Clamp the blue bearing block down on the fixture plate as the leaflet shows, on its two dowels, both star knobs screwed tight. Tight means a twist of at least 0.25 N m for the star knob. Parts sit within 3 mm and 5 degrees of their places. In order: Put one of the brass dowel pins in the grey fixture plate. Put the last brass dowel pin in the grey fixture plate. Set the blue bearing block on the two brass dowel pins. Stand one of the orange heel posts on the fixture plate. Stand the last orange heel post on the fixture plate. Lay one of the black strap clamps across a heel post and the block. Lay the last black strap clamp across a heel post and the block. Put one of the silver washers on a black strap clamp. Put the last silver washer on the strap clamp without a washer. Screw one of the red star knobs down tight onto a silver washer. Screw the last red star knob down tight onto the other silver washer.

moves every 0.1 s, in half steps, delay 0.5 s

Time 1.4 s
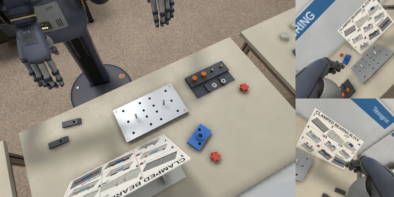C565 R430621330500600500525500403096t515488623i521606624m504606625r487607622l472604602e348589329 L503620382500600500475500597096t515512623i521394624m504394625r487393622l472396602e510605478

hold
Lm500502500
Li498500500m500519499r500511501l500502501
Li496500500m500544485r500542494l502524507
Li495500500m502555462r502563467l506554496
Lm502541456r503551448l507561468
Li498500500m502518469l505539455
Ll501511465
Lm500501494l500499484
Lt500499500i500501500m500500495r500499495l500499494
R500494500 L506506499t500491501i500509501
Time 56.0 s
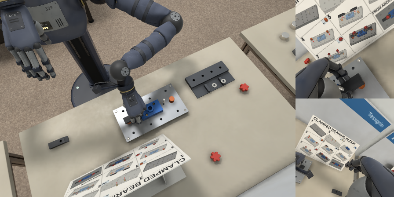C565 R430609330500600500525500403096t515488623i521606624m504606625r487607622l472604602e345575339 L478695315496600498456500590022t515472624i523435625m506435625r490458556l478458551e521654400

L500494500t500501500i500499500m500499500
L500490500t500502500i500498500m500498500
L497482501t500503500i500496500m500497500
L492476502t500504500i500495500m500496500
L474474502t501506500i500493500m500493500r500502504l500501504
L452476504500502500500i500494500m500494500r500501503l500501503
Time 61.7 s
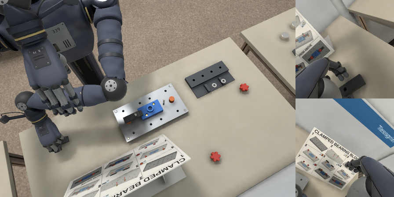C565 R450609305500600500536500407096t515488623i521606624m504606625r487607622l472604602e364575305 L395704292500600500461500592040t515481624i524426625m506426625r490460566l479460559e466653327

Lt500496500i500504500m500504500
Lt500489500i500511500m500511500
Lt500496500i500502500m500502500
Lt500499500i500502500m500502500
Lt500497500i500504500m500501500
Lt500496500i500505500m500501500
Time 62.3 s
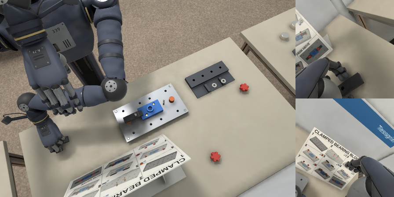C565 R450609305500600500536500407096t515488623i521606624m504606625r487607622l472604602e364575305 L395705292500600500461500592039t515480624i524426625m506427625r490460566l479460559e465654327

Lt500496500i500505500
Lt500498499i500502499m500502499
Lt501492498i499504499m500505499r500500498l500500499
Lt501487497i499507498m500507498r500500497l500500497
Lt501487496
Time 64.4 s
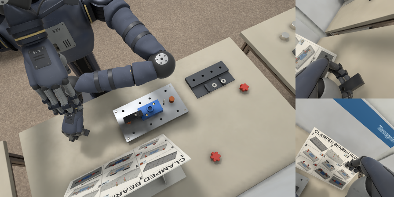C565 R450609305500600500536500407096t515488623i521606624m504606625r487607622l472604602e364575305 L427691303500600500540500592022t515471624i524435625m506435625r490458557l478458551e515638347

L577486523502558501500e530502561
Re500502500 L580486526502562501500e520510551
L585486527502564501500e515506538
L586486528502566501500
L588488529503566500500
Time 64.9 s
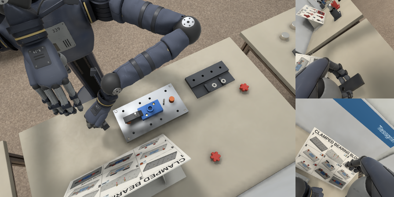C565 R450609305500600500536500407096t515488623i521606624m504606625r487607622l472604602e364575305 L450686311501600499585499553022t515471624i524435625m506435625r490458556l478458551e532630372

L588490529503566500500
L588490529503566500500
L588490529503566497500e500490497
L588492529503566497500e499482494
L588494529503566500500m499508497r500499500e498488493
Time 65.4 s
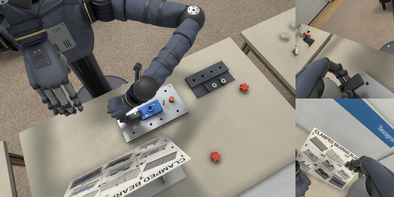C565 R450609305500600500536500407096t515488623i521606624m504606625r487607622l472604602e364575305 L473682319500600499600500495022t515471624i524435625m506435625r490458556l478458551e536632382

L586496528504566498500e499494494
L582498527503562497500e498490496
L569504524503552497500e500484503
L553508518503540497500e500482503
L534512510501524498500e498486496
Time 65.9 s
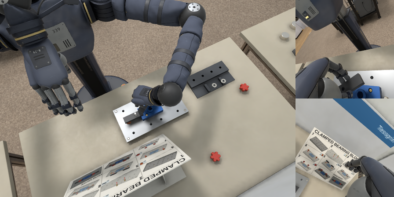C565 R450609305500600500536500407096t515488623i521606624m504606625r487607622l472604602e364575305 L497680327499600499578500437021t515471624i524435625m506435625r490458556l478458551e537630383

L513516503501510498500e498490496
L503512500e498496493
L500504500
hold
hold
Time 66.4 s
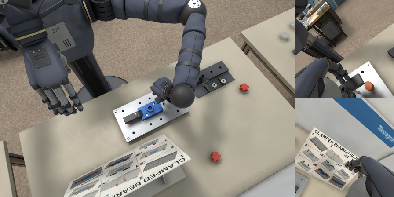C565 R450609305500600500535500407096t515488623i521606624m504606625r487607622l472604602e364575305 L514682333499600499545500411021t515471624i524435625m506435625r490457556l478458551e537626384

hold
L500500500502500501500
L500504500505500504500
L500506500503500505500
L501508498
L500508500
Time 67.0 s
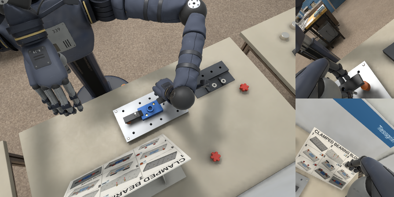C565 R450609305500600500536500407096t515488623i521606624m504606625r487607622l472604602e364575305 L514684333500600500544500410021t515471624i524435625m506435625r490457556l478458551e537626383

L499508502
L499508502
L500510500
L500510500
L498508499
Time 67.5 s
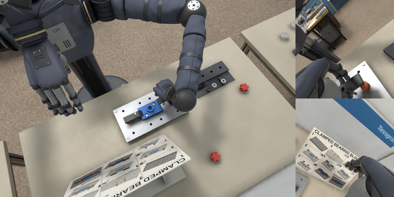C565 R450609305500600500536500407096t515488623i521606624m504606625r487607622l472604602e364575305 L515686333497600502544503410021t515471624i524435625m506435625r490457556l478458551e536627383

L498508499
L499510502
L499510502
L500508500
L500508500
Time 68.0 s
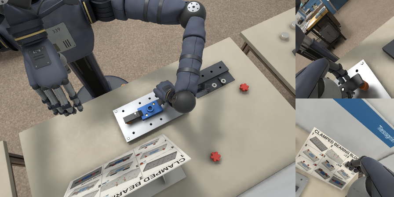C565 R450609305500600500536500407096t515488623i521606624m504606625r487607622l472604602e364575305 L515689333497600502544503410021t515471624i524435625m506435625r490457556l478458551e536628382

L500508500
L500508500
L499510502
hold
L500502500
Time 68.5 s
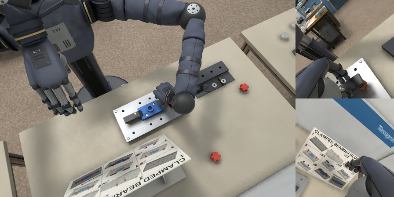C565 R450609305500600500536500407096t515488623i521606624m504606625r487607622l472604602e364575305 L515692333497600502544503410021t515471624i524435625m506435625r490457556l478458551e536630382

hold
hold
Lt500491498i500505499m500506498
L500498500t500497500i500501500m500502500
L500496500t500501500i500499500m500499500
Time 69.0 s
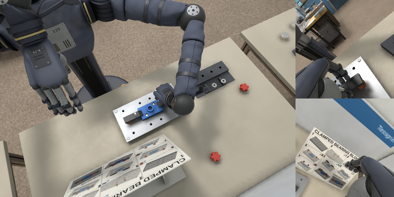C565 R450609305500600500536500407096t515488623i521606624m504606625r487607622l472604602e364575305 L515694333497600502544503410021t515471624i524435625m506435625r490457556l478458551e536630382

L500492500t500502500i500498500m500498500
L502484501500498500500t500503500i500497500m500497500
L507478504500492500500t500504500i500495500m500495500
L525480511500478500500t500506500i500494500m500494500r500502504l500501501
L543486518501462498500r500501503l501502505e509492539
L557490522501450498500r500502507l501501504e510490550
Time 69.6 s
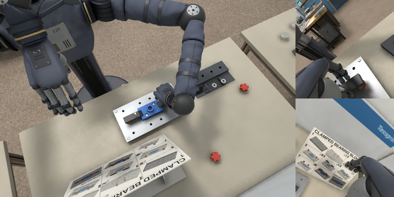C565 R450609305500600500536500407096t515488623i521606624m504606625r487607622l472604602e364575305 L515693333497600502544503410025t515473624i524434626m506433626r490457556l478458551e536630382

L568494525498442499500l500501503
L572498526498438499500r500500504l501502503
L571500528500436500500r500500502
L571502528500438500500r500500502l501501502
L571506528500438497500l500500501
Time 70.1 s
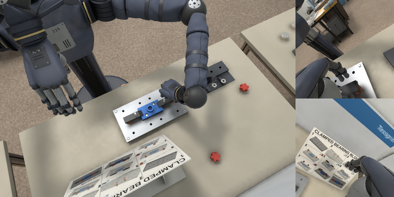C565 R450609305500600500536500407096t515488623i521606624m504606625r487607622l472604602e364575305 L525689337498600501571503429038t515479624i524427626m506427626r490459562l479460555e538628390

L571506528500438497500r500500501
L572506526500438497500l500499501
L570508525501438498500
L569510527500438500500l500499501
L571510528498438499500
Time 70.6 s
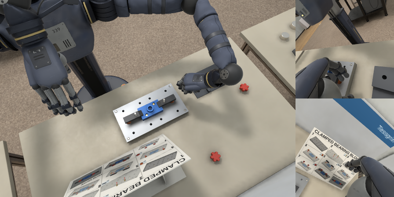C565 R450609305500600500536500407096t515488623i521606624m504606625r487607622l472604602e364575305 L543689344498600500597502477038t515480624i524427626m506427626r490460565l479462558e540630405

L571512528500438497500
L569514527501438498500
L568516525501440498500
L559518520501448498500
L548518517498458499500
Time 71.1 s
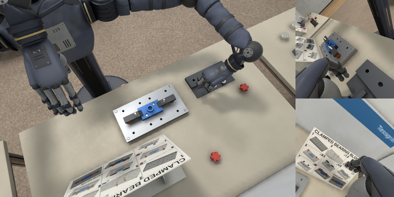C565 R450609305500600500536500407096t515488623i521606624m504606625r487607622l472604602e364575305 L565692352499600499591501542038t515480624i524427626m506427626r490460566l478461559e539631416

L529518512498472499500
L516516506501484498500
L507510504501494498500
hold
hold
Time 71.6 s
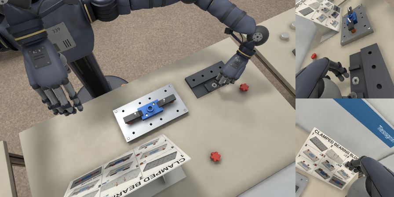C565 R450609305500600500536500407096t515488623i521606624m504606625r487607622l472604602e364575305 L581696358500600500562500579038t515480624i524427626m506427626r490460566l478461559e538632421

hold
hold
L498498499
hold
L498498499
hold
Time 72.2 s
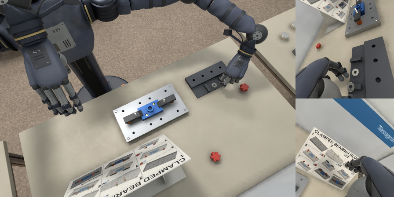C565 R450609305500600500536500407096t515488623i521606624m504606625r487607622l472604602e364575305 L583699359500600500556500583038t515480624i524427626m506427626r490460566l478461559e538633421

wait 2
Lt500504501i499495501m500504498
Lt500513502i497484502m499518487
Lt500524500i494476500m499527469
Lt500527498i493475497m500524460
Lt500520497i494483496m501512467
Lt501510498i498492498
Li499498499m501501493
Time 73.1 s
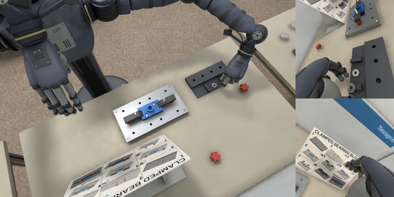C565 R450609305500600500536500407096t515488623i521606624m504606625r487607622l472604602e364575305 L583698359500600500556500583043t514484625i523420627m505434622r490460566l478461559e538632421

Lm500499495
Lt500496501i499508501
L500502500t500489501i500516500
L500506500t500488501i500516496
L500508500t500489498i500514488
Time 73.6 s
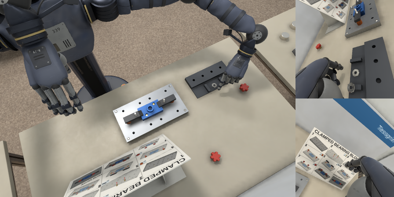C565 R450609305500600500536500407096t515488623i521606624m504606625r487607622l472604602e364575305 L583698359500600500556500583071t515512623i516395624m506458577r490460566l478461559e538632421

L500508500t500490493i501512484
L500510500t500488486i501511488
L500512500t500489484i501510494
L500512500t501488489i500503499
L500512500t500493497i500501500
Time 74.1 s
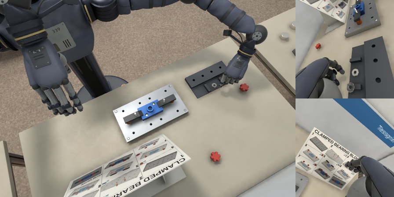C565 R450609305500600500536500407096t515488623i521606624m504606625r487607622l472604602e364575305 L583700359500600500556500583048t516499624i515415620m506456574r490460566l478461559e538633421

L498510499t500498500i501503499m500500499r500500499
L500508500t500499499i500503500m501500500r500500501
L500508500t500500498
L500508500t501496498r500500501
L500506500t500498500
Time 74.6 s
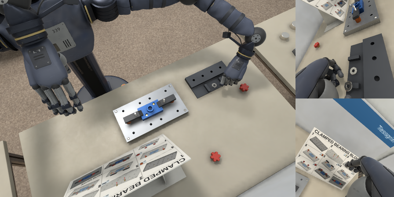C565 R450609305500600500536500407096t515488623i521606624m504606625r487607622l472604602e364575305 L583703359500600500556500583025t516481608i516427608m506456574r490460566l478461559e539634420

L500504500t500498500i501504499m499500499r500500499
L498504499t500498500i500501500m499500500
L498504499t500498499i500502499
Lt501499500i500498500
L499502502
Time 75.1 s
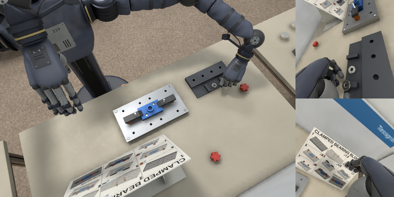C565 R450609305500600500536500407096t515488623i521606624m504606625r487607622l472604602e364575305 L583705359500600500556500583020t517478606i517430608m507456574r490460566l478461559e539634419

hold
L500500500
hold
hold
Lt500496500i500504500
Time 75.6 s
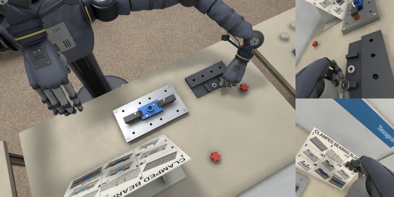C565 R450609305500600500536500407096t515488623i521606624m504606625r487607622l472604602e364575305 L583706358500600500556500583018t517476606i517431607m506456574r490460566l478461559e539634419

Lt500489500i501511501
Lt500498499i500502499m500500499
Lt500500499i500502500m501500500
Lt500504499i500502499
Lt500500499i501505499m500500499r500500499l501500499
Lt500498501i500502501m499500501r500500501l501500500
Lt500496501i500503501r500500501
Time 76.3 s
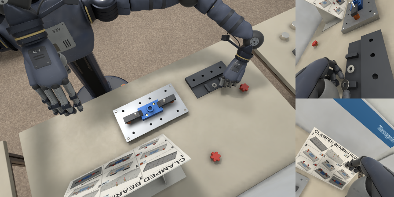C565 R450609305500600500536500407096t515488623i521606624m504606625r487607622l472604602e364575305 L583706358500600500556500583009t517470607i518436608m506456574r490460566l478461559e539635419

Lt500496501m500500501l500500501
Lt500500499i500501499
Lt501498498i501504497m500500498r500500498l500500499
Lt501496498i501505497m500500497r500500497l500500497
Lm500500497l501500497
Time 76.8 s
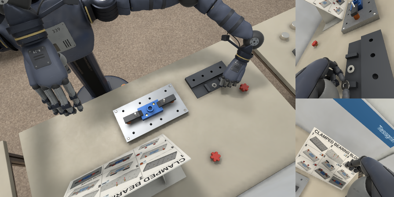C565 R450609305500600500536500407096t515488623i521606624m504606625r487607622l472604602e364575305 L583706358500600500556500583009t517471606i518438608m506457574r490460566l479461559e539635419

Lm500500497r500500497l501499497
Lt500496498m500500497r500500497
Lm500500497l500500498
L500498500m500500497r500500497l500500498
L500496500
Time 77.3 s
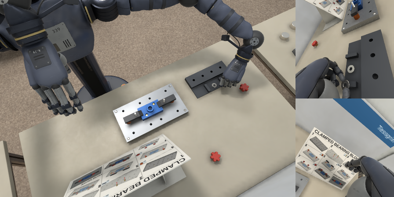C565 R450609305500600500536500407096t515488623i521606624m504606625r487607622l472604602e364575305 L583706358500600500556500583007t518470606i518439607m506457572r490460564l479461558e539634419

L498492499m500500497r500499497l500499498
L496486499
L491480498m500500497r500499498l500499498
L476476491
L457476483i501504499m500499498r500499498
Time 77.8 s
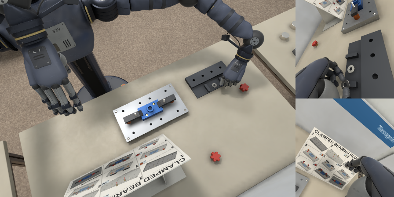C565 R450609305500600500536500407096t515488623i521606624m504606625r487607622l472604602e364575305 L583706359500600500556500583007t518469607i518439607m506456567r490460560l479460554e539634419

L435474475
L419474466
L410474464t499497497m500499500r499499499l500499499
L409476463
L409478463
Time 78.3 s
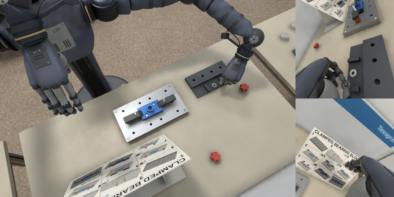C565 R450609305500600500536500407096t515488623i521606624m504606625r487607622l472604602e364575305 L579701357500600500556500583007t518469607i518439607m506456564r490459557l478459552e538632424

L407482461
L407482461
L406484463
L406484463499500502500
L407484461
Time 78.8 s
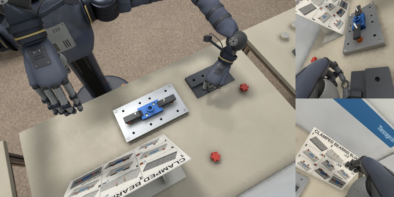C565 R450609305500600500536500407096t515488623i521606624m504606625r487607622l472604602e364575305 L553694346501600500556499583008t518469607i518438608m506455563r490457556l478458550e535630433

L407486461
L407486461
L406488460
Re500500500 L406488460e511500449
L406490463
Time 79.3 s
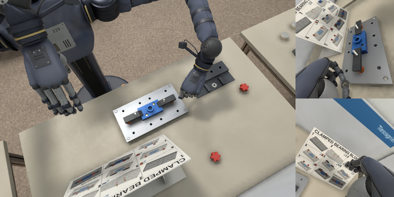C565 R450609305500600500536500407096t515488623i521606624m504606625r487607622l472604602e364575305 L530690336500600500556500583008t517469607i518438608m506455563r490457556l478458550e536630431

L407492461
L412498465
L420500467
L438506474
L459512484
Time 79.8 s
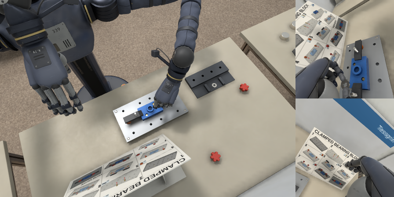C565 R450609305500600500536500407096t515488623i521606624m504606625r487607622l472604602e364575305 L501686324500600500556500583008t517469607i518438608m506455563r490457556l478458550e539631418

L480516493
L493516499
L500510500
hold
hold
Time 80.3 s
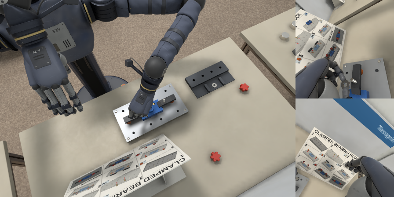C565 R450609305500600500536500407096t515488623i521606624m504606625r487607622l472604602e364575305 L483687316500600500556500583008t517469607i518438608m506455563r490457556l478458550e540633402

hold
L500500500503500500500
L499500502506500502500e499494492
L499500502507500504500e499494492
L500500500509500502500e499496489
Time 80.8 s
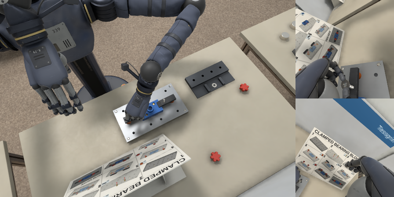C565 R450609305500600500536500407096t515488623i521606624m504606625r487607622l472604602e364575305 L481690316500600500556500583008t517469607i518438608m506455563r490457556l478458550e540634401

L500502500509500502500
L500502500510500503500
L500504500507500504500
L500506500
L500510500
L500510500
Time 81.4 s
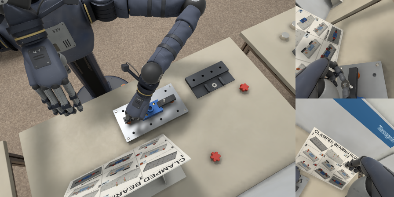C565 R450609305500600500536500407096t515488623i521606624m504606625r487607622l472604602e364575305 L481690316498600506556496583008t517469607i518438608m506455563r490457556l478458550e539633399

L499510502
L500510500
L500508500
L500508500
L500510500
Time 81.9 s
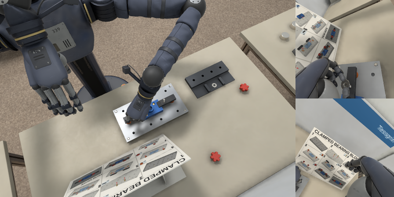C565 R450609305500600500536500407096t515488623i521606624m504606625r487607622l472604602e364575305 L481692316496599510556494583008t517469606i518438608m506455563r490457556l478458550e539633398

L500510500
L500508500
L500508500
L500506500
hold
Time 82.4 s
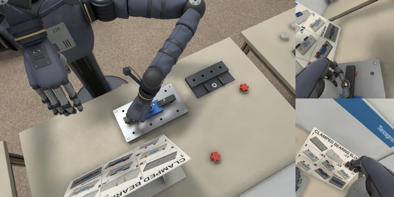C565 R450609305500600500536500407096t515488623i521606624m504606625r487607622l472604602e364575305 L481694316496599510556494583008t517469606i518438608m506455563r490457556l478458550e539634397

L500502500
hold
hold
L500500500t500498499i500503499
L500498500t500501500i500501500
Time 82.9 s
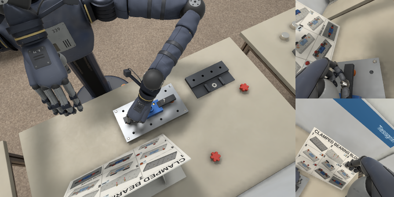C565 R450609305500600500536500407096t515488623i521606624m504606625r487607622l472604602e364575305 L481696316496599510556494582008t517469606i518438608m506455563r490457556l478458550e539635397

L500496500t500502500i500499500
L500492500t500503500i500497500
L502480501t500504500i500496500
L505470504t499508500i499492500m500501503r500501502l500501501
L522462511500498500500i499492499m500501506r500502506l501502505
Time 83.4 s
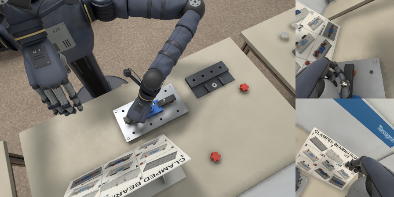C565 R450609305500600500536500407096t515488623i521606624m504606625r487607622l472604602e364575305 L481696316496599510556494583008t517469607i518438608m506455563r490457556l478458550e539635397

L544458519498494499500r500501505l500502504
L569464529496492499500t500501500m500500506r500501503l501502506
L590476539494490501500m500500505r500500502
L599488544497490500500m500501505r500500502l501501504
L599494544497490500500r500500502
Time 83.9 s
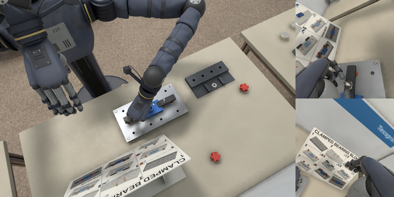C565 R450609305500600500536500407096t515488623i521606624m504606625r487607622l472604602e364575305 L484690317496599510556494583020t517477606i517430608m506456566r490459558l478459552e540633400

L599500541496490499500r500500502
L600504539496488499500r500500502
L599508541496488499500r500500502
L599512541496490499500r500500502
L600514542496490499500
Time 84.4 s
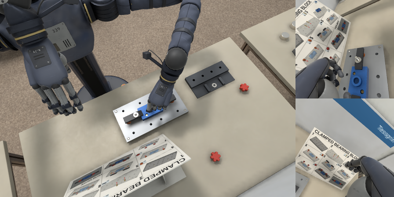C565 R450609305500600500536500407096t515488623i521606624m504606625r487607622l472604602e364575305 L508684328496600505548497588022t517478606i517427607m506457574r490459563l479461559e538631422

L597516542496488499500e489502532
L596518541496488499500e491506524
L597520540497490497500
L597524542495490496500
L594528540494490498500
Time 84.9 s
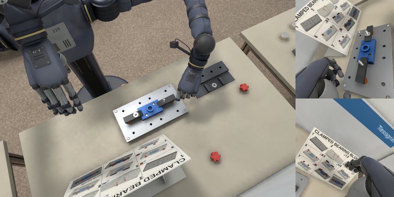C565 R450609305500600500536500407096t515488623i521606624m504606625r487607622l472604602e364575305 L536686339496600500538502592021t517478606i517427607m506457574r490460566l479461559e534629437

L581528534496490499500
L562526526498492499500
L540522518
L521518510500498497500
L507510504
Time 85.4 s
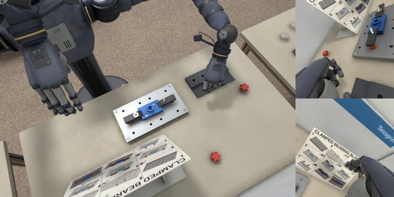C565 R450609305500600500536500407096t515488623i521606624m504606625r487607622l472604602e364576305 L563693351497600495528506596021t517478606i517427607m506457574r490459566l479461559e532630440

hold
L500500500
hold
L500498500t500504500i499496500
L501496508507500498500t499511508i498488510
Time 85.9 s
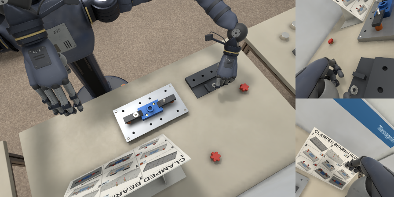C565 R450609305500600500536500407096t515488623i521606624m504606625r487607622l472604602e364576305 L573698355498600494525507597021t517478606i517427607m506457574r490459566l479461559e533630438

L503494521517500496500t499515515i498484518
L504494529525498495500t499515516
L506496534529498493500
L507502532526500493500t500504503i500497501
L505510525519500495500t501502501
L503518513511500496500t499501500i500498500
L499522504t499501500
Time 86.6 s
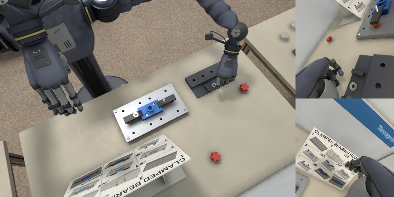C565 R450609305500600500536500407096t515488623i521606624m504606625r487607622l472604602e364576305 L574698359501600502524498597042t516491618i515412622m506457574r490459566l479461559e533630438

L499518502
L500510500
L500504497
L499504494
L499504492
